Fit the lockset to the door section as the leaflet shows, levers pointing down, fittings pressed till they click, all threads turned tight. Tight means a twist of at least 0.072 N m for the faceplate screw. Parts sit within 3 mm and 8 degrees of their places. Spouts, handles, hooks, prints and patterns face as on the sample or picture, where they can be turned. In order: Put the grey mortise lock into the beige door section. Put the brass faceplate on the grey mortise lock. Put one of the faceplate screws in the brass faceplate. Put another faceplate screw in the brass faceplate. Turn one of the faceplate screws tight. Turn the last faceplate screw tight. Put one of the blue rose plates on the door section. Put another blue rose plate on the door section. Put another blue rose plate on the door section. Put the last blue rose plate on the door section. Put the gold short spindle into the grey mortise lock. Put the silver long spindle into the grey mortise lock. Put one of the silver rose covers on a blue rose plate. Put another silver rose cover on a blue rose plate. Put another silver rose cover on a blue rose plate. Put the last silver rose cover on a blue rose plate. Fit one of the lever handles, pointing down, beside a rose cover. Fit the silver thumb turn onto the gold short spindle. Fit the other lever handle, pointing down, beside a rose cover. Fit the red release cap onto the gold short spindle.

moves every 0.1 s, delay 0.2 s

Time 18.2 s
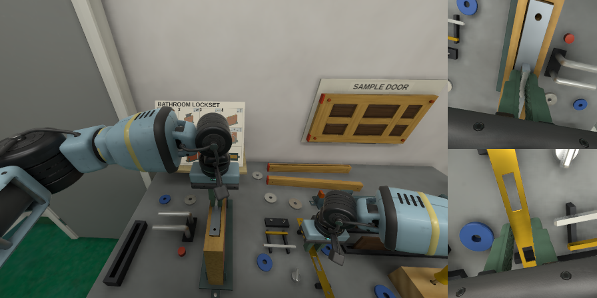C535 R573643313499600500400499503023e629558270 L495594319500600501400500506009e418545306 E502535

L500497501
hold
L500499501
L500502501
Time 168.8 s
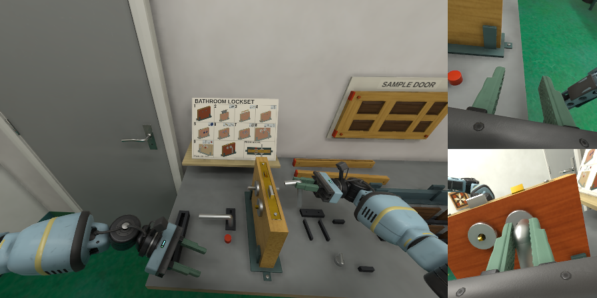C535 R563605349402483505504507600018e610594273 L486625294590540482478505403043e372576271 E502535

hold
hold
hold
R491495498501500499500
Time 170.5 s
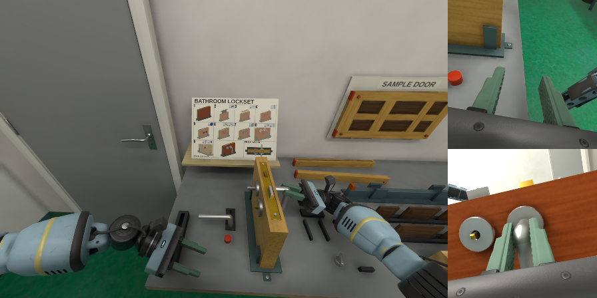C535 R552608347405468503504499600018e603601271 L486625294590540482478505403043e372576270 E502535

R476499499
hold
hold
hold
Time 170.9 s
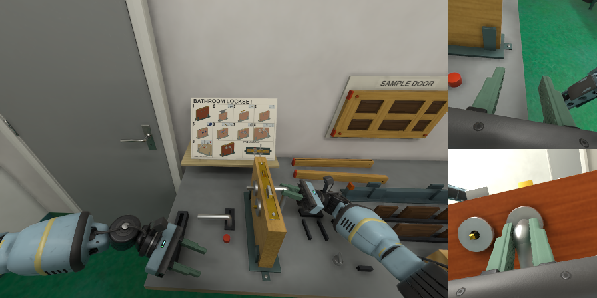C535 R550608347405468504505499600018e602601271 L486625294590540482478504403043e370576271 E502535

hold
R489499499
R500499498
R501499498
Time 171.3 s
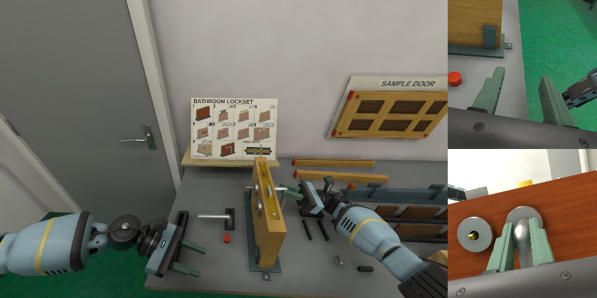C535 R551608347405468504505498600018e602601271 L486625294590540482478504403043e371576271 E502535

R501499499
hold
hold
hold
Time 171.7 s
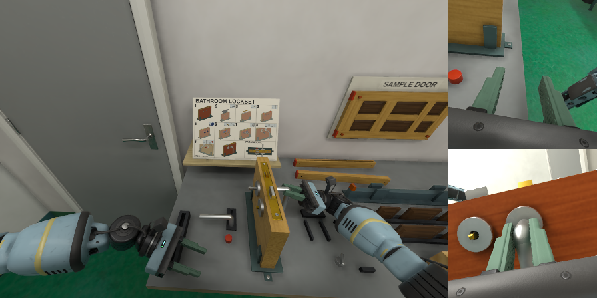C535 R553608347405468504505498600018e604601271 L486625294590540482478505403043e372576271 E502535

R501499498500499500519
hold
hold
hold
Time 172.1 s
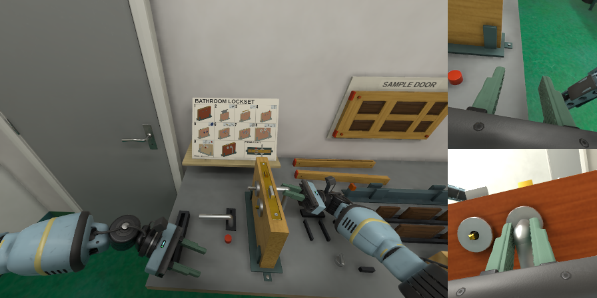C535 R552608346405468504505498600027e604601271 L486625294590540482478505403043e372576270 E502535

R502500501 L500500501
R513501501 L503500507501500503500
R524501500500500498507 L507499514502499507500
R527503500501499491500 L511499522502499510500
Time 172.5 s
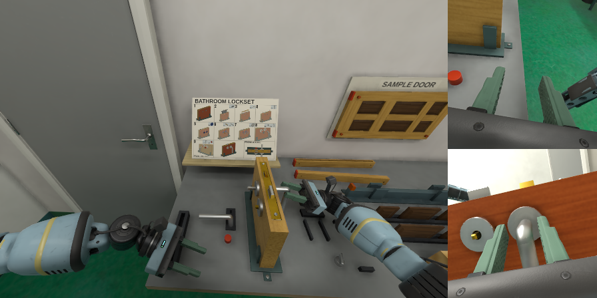C535 R554608346405468503504498600037e604601271 L486625294590540482478504403043e372576271 E502535

R524506500503496483500 L513499527502499513500
R516508498504492476500 L515499530503499515500
R507509496504489473500 L515500532503498516500
R504509493506486472500 L516500533503497517500e537462536
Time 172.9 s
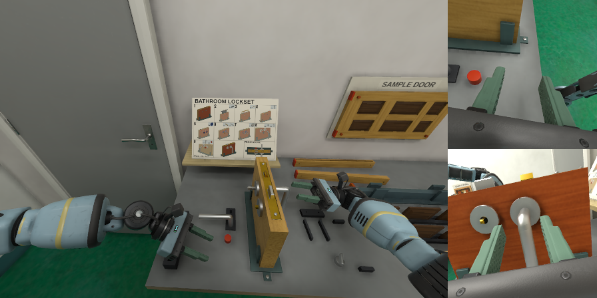C535 R564610346401490497498495600044e608593275 L492625306580558485479505402043e381566285 E502535

R506509491508483472500 L516500534503496518500e542460534
R508509488509481474500 L517501534503495518500
R509509486510480476500 L517503532502494518500
R512510484512480478500 L516504529501494517500
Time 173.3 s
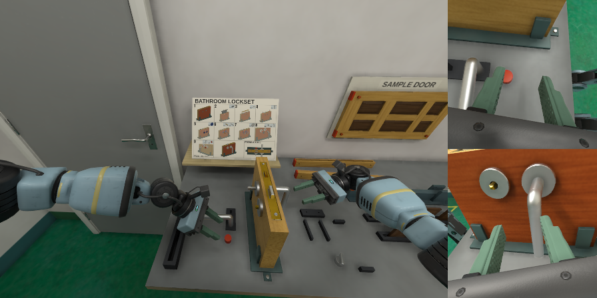C535 R567614342408532475471490595044e610582280 L499626321563577492483504402043e398551299 E502535

R515511482514479479500 L515505526500494516500
R517512479515479480500 L513507521500494513500
R518512477516479481500 L510507516500494510500
R521515475518480481500e527487479 L507506512499495507500
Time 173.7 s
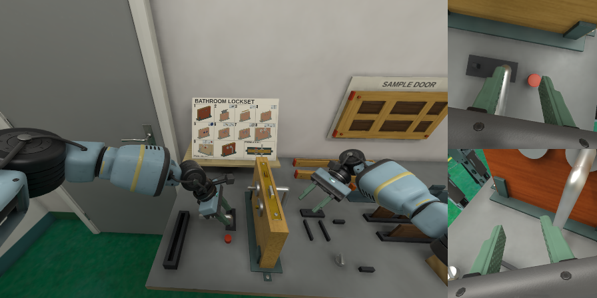C535 R572618335430560461444487582044e613577281 L505628331546589497490502401043e413544304 E502535

R523516473519482481500 L505505508499497505500
R524518469520485480500 L502504503499498502500
R525520468520488480500
R525521466520492481500
